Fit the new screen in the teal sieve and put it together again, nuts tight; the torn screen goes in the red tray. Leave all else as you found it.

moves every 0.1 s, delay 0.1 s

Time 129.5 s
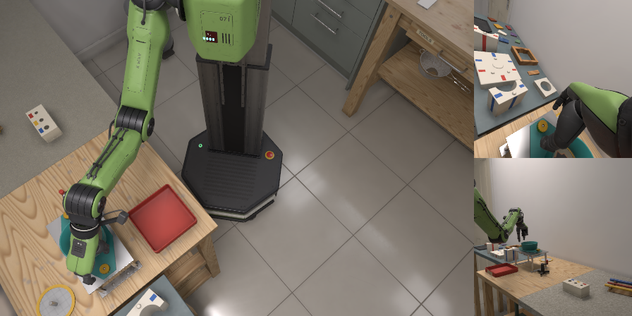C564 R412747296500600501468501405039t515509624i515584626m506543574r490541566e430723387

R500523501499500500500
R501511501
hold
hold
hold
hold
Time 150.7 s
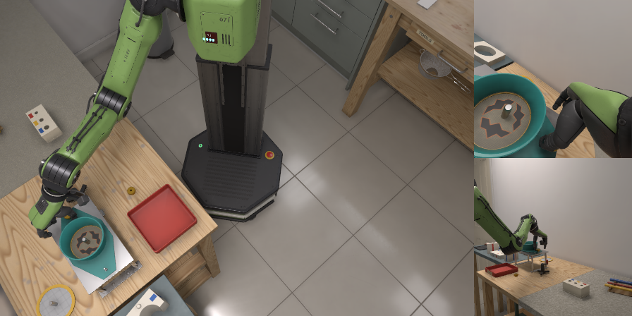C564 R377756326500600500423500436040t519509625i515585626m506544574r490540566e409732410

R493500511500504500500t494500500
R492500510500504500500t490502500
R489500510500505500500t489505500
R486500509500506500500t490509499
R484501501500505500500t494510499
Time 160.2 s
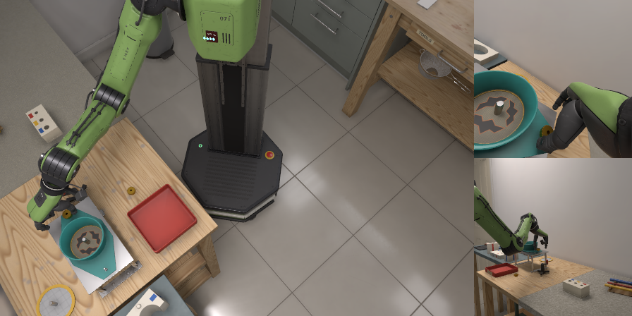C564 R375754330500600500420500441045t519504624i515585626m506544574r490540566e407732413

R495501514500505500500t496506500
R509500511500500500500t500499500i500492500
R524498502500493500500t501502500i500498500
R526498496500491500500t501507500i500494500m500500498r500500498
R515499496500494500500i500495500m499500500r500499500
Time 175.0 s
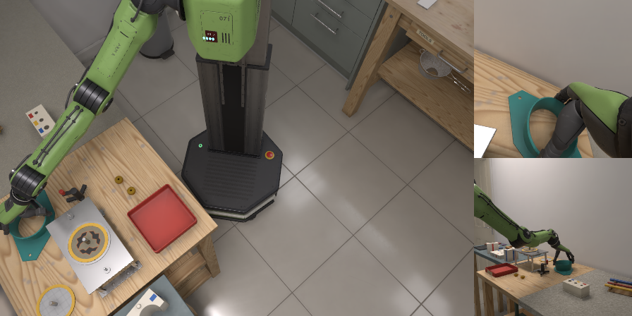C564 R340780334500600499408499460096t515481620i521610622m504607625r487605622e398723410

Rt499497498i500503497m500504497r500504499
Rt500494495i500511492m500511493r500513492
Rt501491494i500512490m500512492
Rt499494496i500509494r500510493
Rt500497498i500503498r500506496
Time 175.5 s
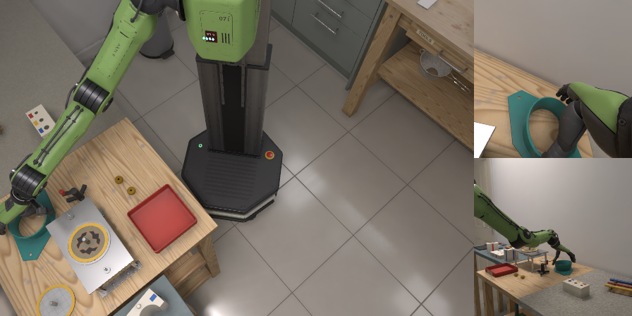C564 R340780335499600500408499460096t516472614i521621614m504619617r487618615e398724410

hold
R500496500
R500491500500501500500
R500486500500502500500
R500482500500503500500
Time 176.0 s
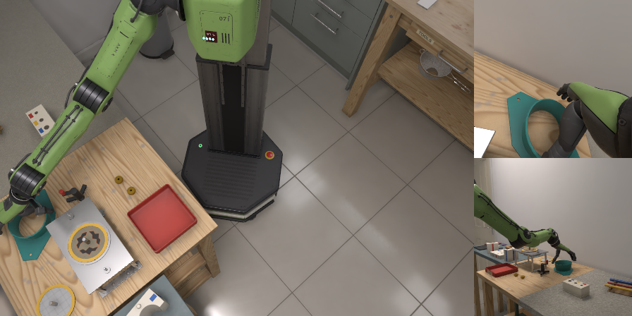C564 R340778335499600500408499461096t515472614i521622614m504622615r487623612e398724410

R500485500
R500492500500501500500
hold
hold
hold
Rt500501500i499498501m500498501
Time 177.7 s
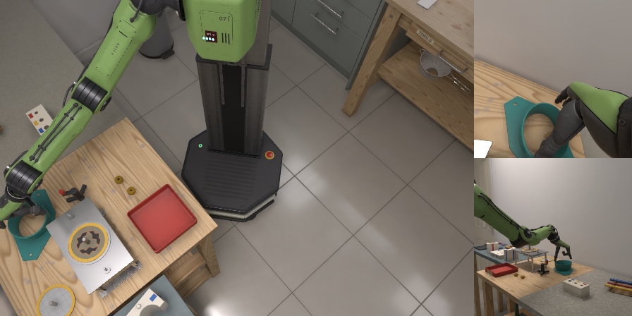C564 R340772334499600500407499464066t515492624i515602624m506544574r490540567e397723411

R524463492500498500500t500509499i500488500
R534464489501494500500t500511500i500488500
R539467487501491499500t500515500i500488500
R540468485501490499500t500513500i500488500
R541470484500488499500t500510500i500489500
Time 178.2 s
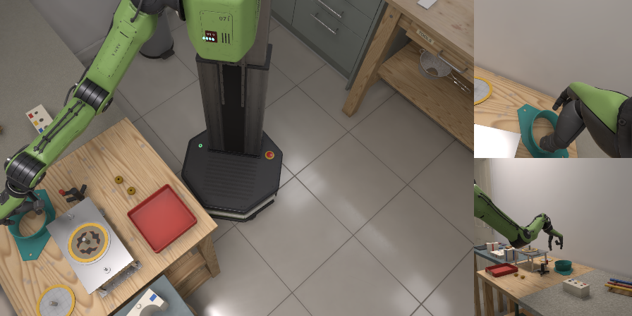C564 R353754330499600500409499458036t515511624i515581625m506544574r490540566e398724410

R543474484500486500500t500507500i500495500
R546481484500484500500t500501500i500497500
R547489483500483499500t500503500
R546496483500483499500i500495499r500500499
R545500483500482500500t501507498i501491498m500500498r500500497
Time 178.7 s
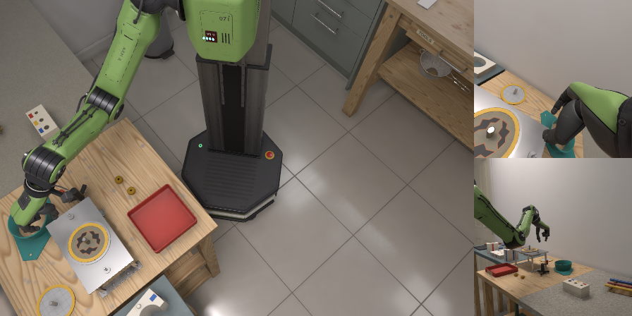C564 R375742322500600500423499436021t515521624i515571625m507543574r490540566e407726404

R545503484500482500500t500501500i500501500m499500500r501500500
R538508486500485499500i500503501m500500501r500500501
R526514490500490499500
R514514495500494500500
R506508498
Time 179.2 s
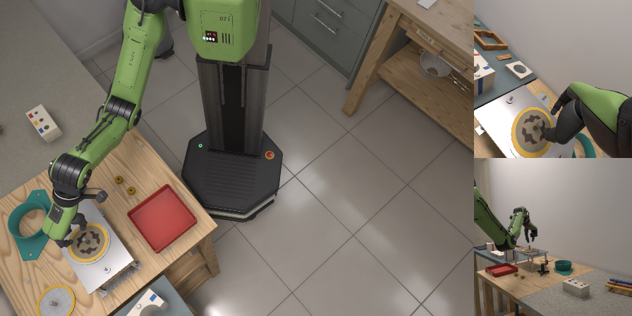C564 R395745315500600500443500418018t515524624i516570625m506543574r490540566e418730400

hold
hold
hold
R500508500
R500516500
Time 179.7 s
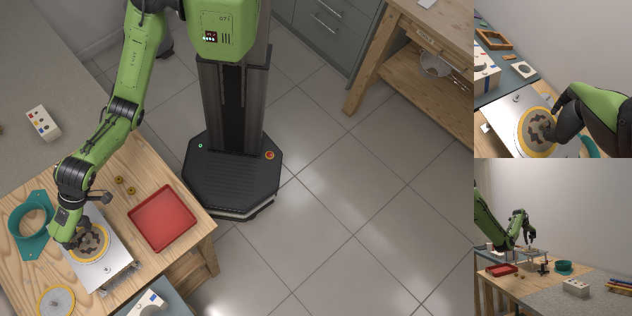C564 R396747315500600500445500416018t515523624i516570626m507543574r490540566e419731401

R500517500500499500500
R501511499500499500500
R501506499
hold
hold
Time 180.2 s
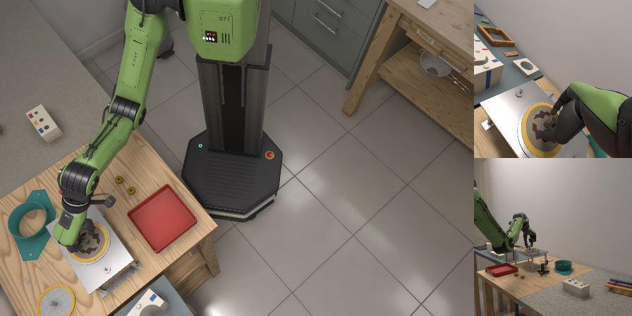C564 R397753314500600500446500416018t515523624i516570626m507543574r490540566e420733403

Rt500505500i500496500
Rt500506500i500495500
Ri500495500
Rt500505500i500495500
Rt500504500i500495500
Rt500504500i500494500
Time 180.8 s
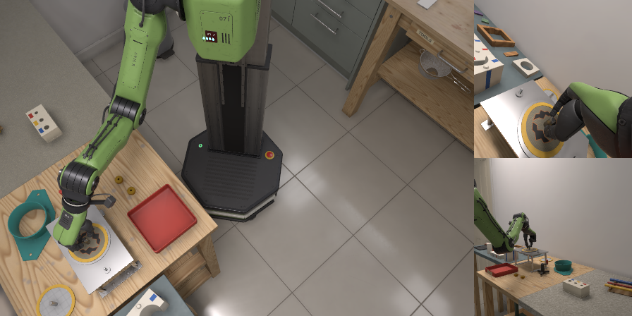C564 R397753314500600500446500416009t515530624i516564626m507543574r490540566e420733403

Rt499504500i500494500
Rt500505500i501494500
Rt500505500i501493500
Rt500504498i501495498
Rt501510496i502489495m500500497r500500498
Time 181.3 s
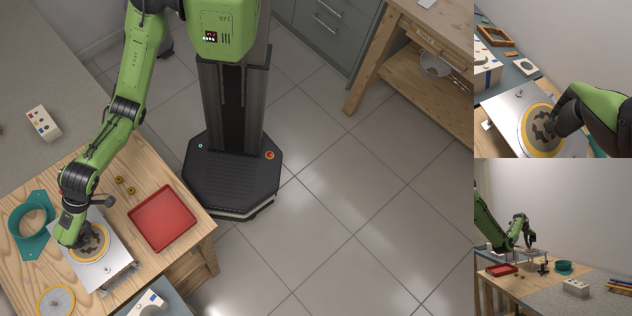C564 R396753314500600500446500416001t515534625i516558627m507543574r490540566e420733403

Rt502517493i503483492r500500497
Rm500500497
Rm500500497r500500497
Rm500500497r500500497
Rm500500497
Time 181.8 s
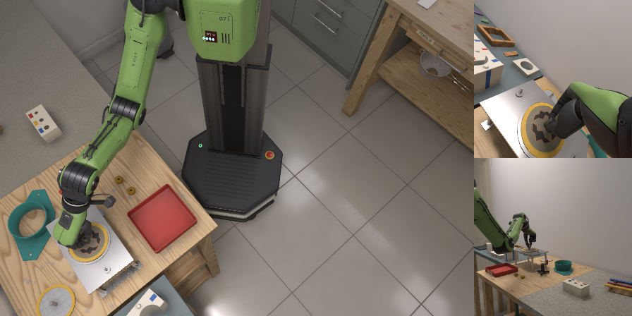C564 R396754314500600500446500416000t515536624i516557625m507544571r490540563e420733403

Rm500500497r500501497
R500497501
R502486501m500500497r500501497
R506474503
R520472511500496500500m500500497r500501498
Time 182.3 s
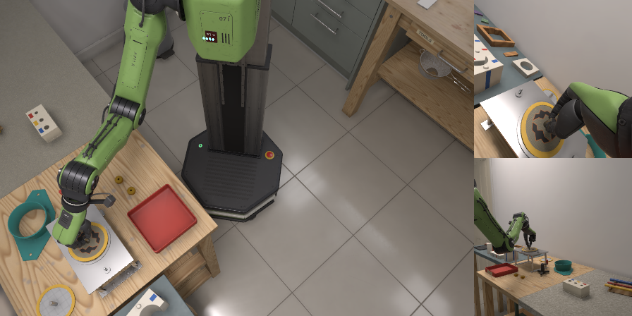C564 R397752315500600500446500416000t515536624i516557625m507544566r490541558e420733402

R535479520500492500500
R545489526500489500500
R548497528501486500500m500501499r500501499
R549503528501484500500
R548510526501484500500
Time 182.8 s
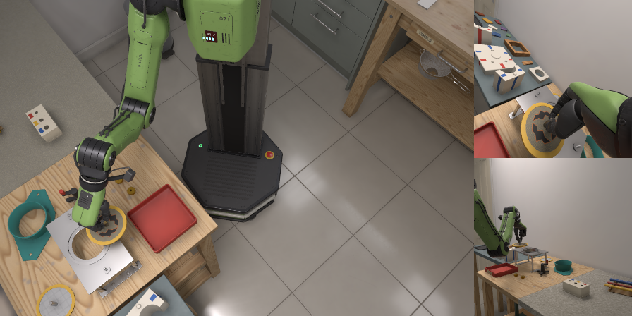C564 R414742325500600499459499409000t515536624i516557625m507544563r490543556e428738406

R542523523501485499500
R535536519500487499500
R529545515500489500500
R524547513500491500500
R519542511500493500500
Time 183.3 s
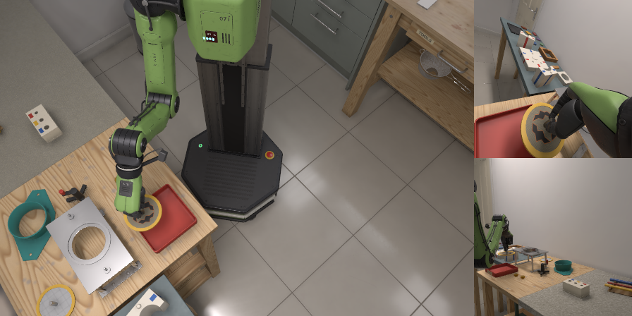C564 R433756336500600499483499401000t515536624i516557625m507545563r490543556e443747421

R515532508500495500500
R511521505500497500500
R507512503
R504507502500499500500
R503506501t503516495
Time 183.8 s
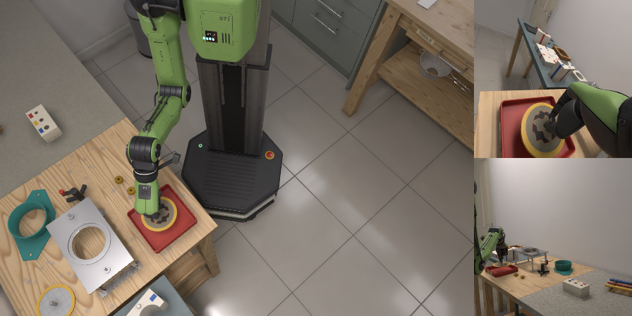C564 R440771340500600500491500400000t515536624i516557625m507545563r490543556e450750431

hold
hold
R500499500500500500500
hold
hold
R499497498
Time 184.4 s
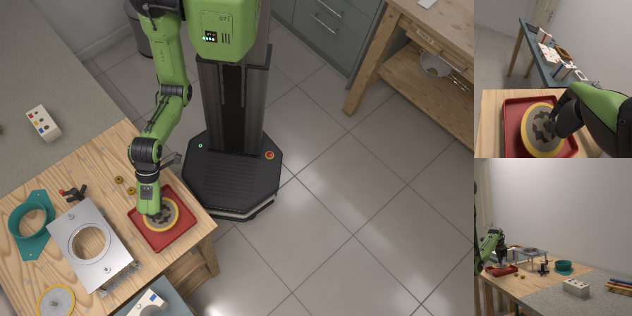C564 R441773340500600500492500400000t515536624i516557625m507545563r490543556e451750432

R498497496
R498511496500501500500
R499526498499501500500
R500527500
R500518500
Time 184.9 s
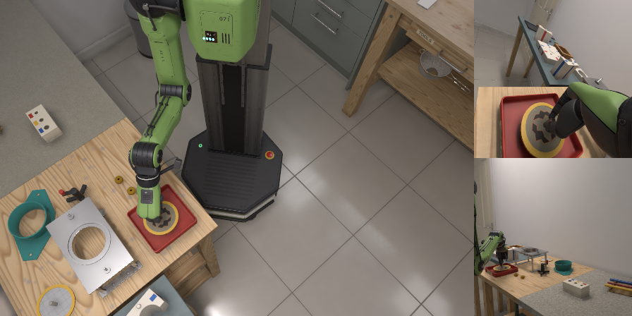C564 R440779339500600499491499400000t516536624i516557625m507545563r490543556e450750432

R500508500
Rt503512496i502488495
R500500500t501504499i501496499
Rt500499500i500501500
Rt500498500i500502500
Rt500497500i499503500
Rt500496500i499504500
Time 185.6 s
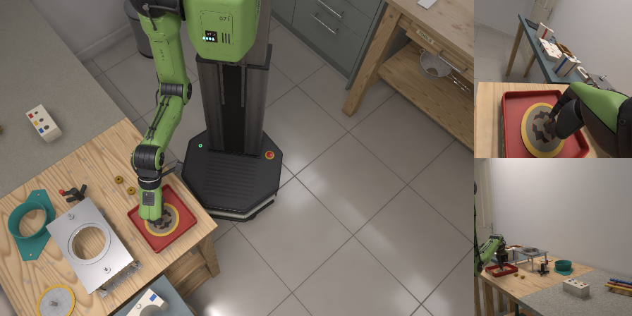C564 R440782339500600499491499400003t516533624i517559626m507545563r490543556e450750434

Rt500489500i499511500m500499505r500498504
Rt499491500m500499504r500497506
Rm500499508r500498507
Rm499500506r500499506
Rm499500506r500500504
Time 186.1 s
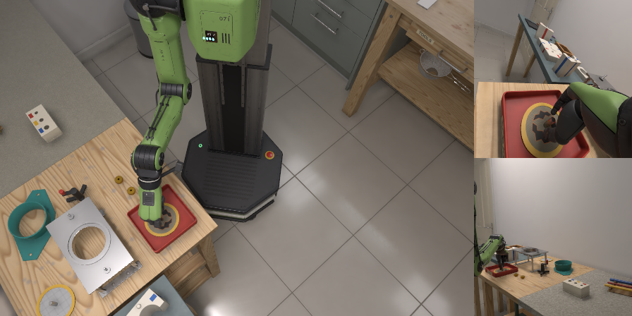C564 R440782339500600499491499400018t515523624i515570626m507543570r490540562e450750434

Rm500500502
Rm500500502r500500501
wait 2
R500484500
R498468500
R491456498500503500500
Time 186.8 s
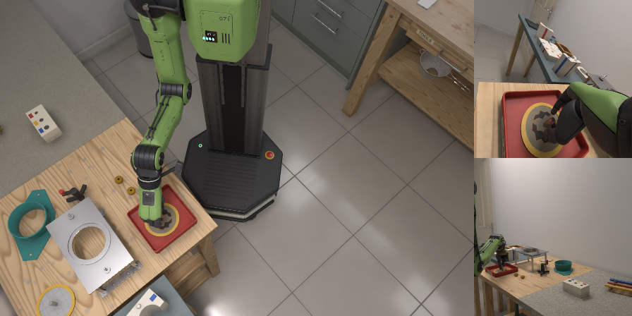C564 R440780339500600499491499400019t515523624i516571626m506543574r490540566e450750433

R483454497501506500500
R471459496501512500500
R461466495501516500500
R456471494501518500500
R456473494500518500500
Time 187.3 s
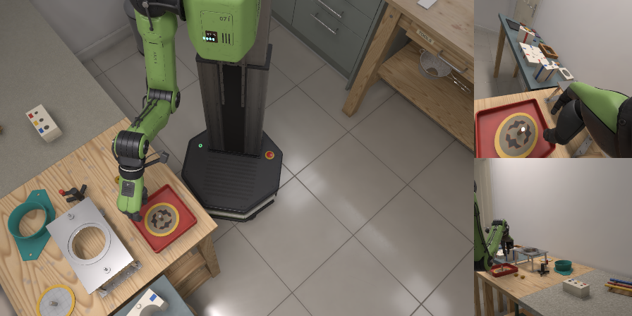C564 R429759337500600499476499403019t515523624i516571626m506543574r490540566e440748424

R457479495500519500500
R456484495500519500500
R454490494501518500500
R452495494501518500500
R450498494500518500500
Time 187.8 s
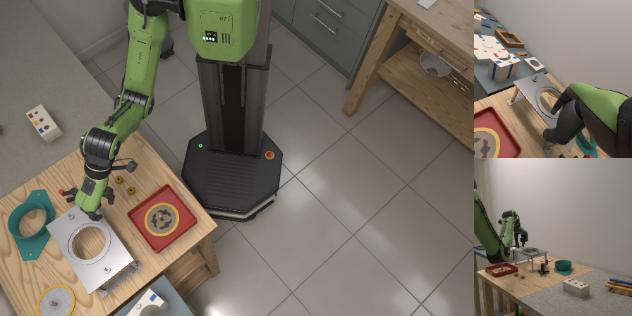C564 R406749334500600500445500416019t515523624i516571626m506543574r490540566e422741416

R449499495500518501500
R447499495500518501500
R446500494500518500500
R445500493499516501500
R445499494499515501500
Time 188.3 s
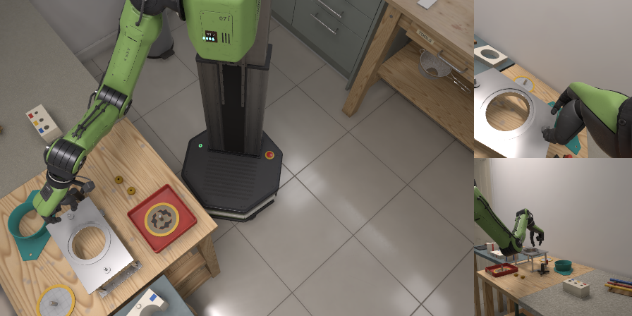C564 R380748331501600501421501439019t515523624i516571626m506543574r490540566e408732412

R445499494500513501500
R446499495500511501500
R453500496500508501500
R464500497499505501500
R480499498
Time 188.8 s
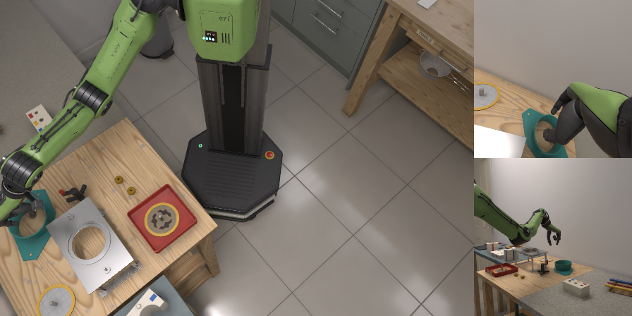C564 R352748327501600500410501457019t515523624i516571626m506543574r490540566e398720405

R493499500500501500500
R500499501500500500500
hold
B501500501
B506500511
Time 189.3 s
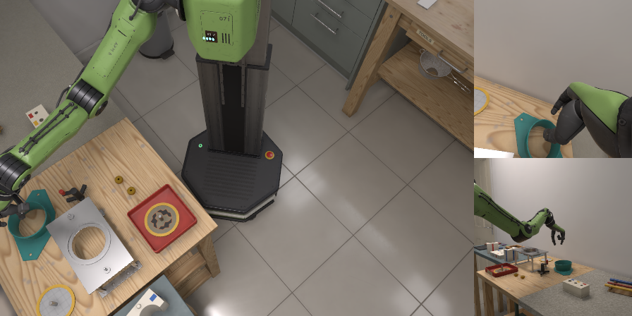C564 R347748327500600500409500459019t515523624i516571626m506543574r490540566e397718404

B515500528
R502501496 B524501542
B529501546
B529500542
B524500533
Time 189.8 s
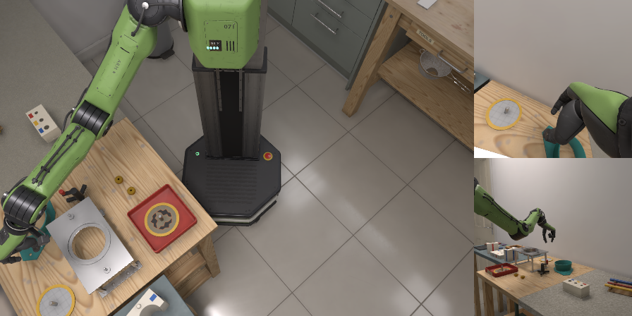C564 R365748299500600500415500448019t515523624i516571626m506543574r490540566e404718383

B514499518
R498498505
hold
hold
hold
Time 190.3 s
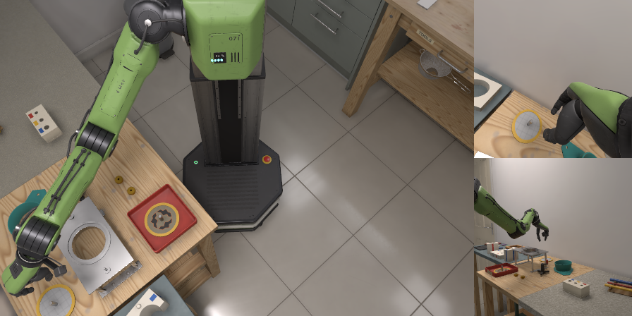C564 R374748286500600500418500443019t515523624i516571626m506543574r490540566e408718371

hold
hold
hold
R500499501
hold
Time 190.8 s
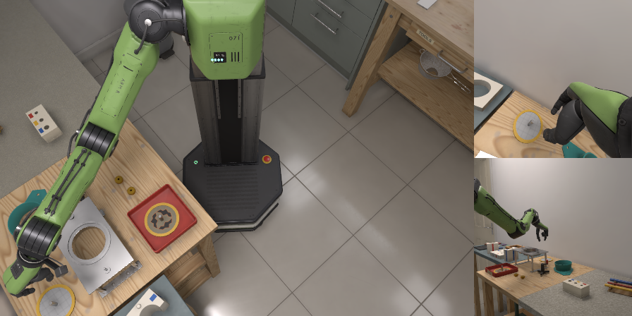C564 R375748285500600500418500442019t515523624i516571626m506543574r490540566e408718371

hold
R498512496499496502500 B500500500
R496524494497493504500
R494536492496490505500
R492541490495489505500
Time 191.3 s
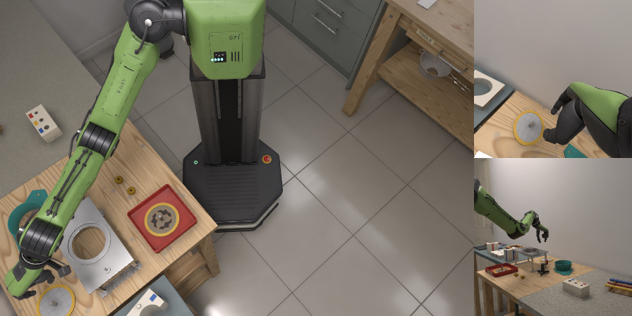C564 R374753284497600498422497438019t515523624i516571626m506543574r490540566e409719372

R492542489496490504500
R493540490497492503500
R494533491498494501500
R495525493499496501500
R497512496
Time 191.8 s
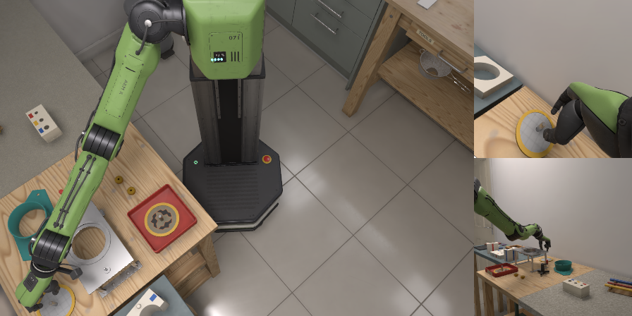C564 R370773278493599492433489427019t515523624i516571626m506543574r490540566e411721371

R499504499
R500500500500500500500
hold
hold
R499507500500499500500
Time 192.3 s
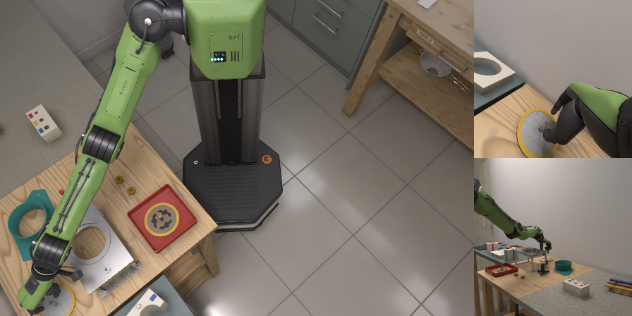C564 R369776277493599492434489426019t515523624i516571626m506543574r490540566e412719369

R499515500
R499516500500498500500
R499511500
R499505500
hold
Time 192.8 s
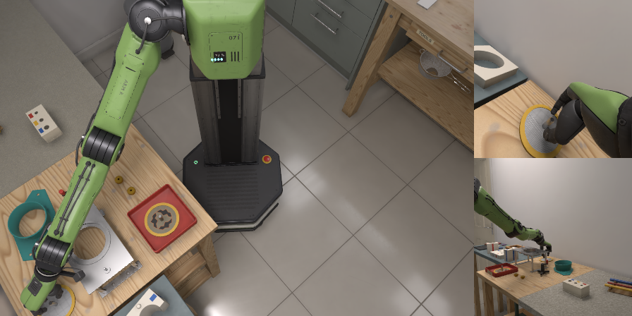C564 R369782277493599492436489424019t515523624i516571626m506543574r490540566e413717367

hold
Rt500504500i499495500
Rt500505500i499494500
Ri500494500
Rt500504500i500493500
